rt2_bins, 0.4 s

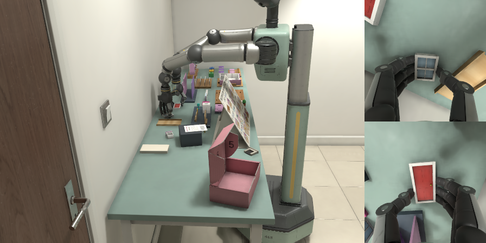R 649 -78 18, 1 0 -100, 98 18 1, 42, tips 0 -31 144, 23 28 146, 0 28 146, -23 28 146. L 660 102 19, 0 0 -100, -66 75 0, 42, tips 0 31 145, 23 -29 146, 0 -29 146, -23 -29 146. Base. Camera -7 1957 814, 27 -88 -40, -96 -27 -5

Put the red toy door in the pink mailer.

0 126 128 172 128 126 132 201 128 128 128 128 128 128 128 128 128 128 128 128 124 128 175 130 126 126 201 128 128 128 128 128 128 128 128 128 128 128 128 128 128 128
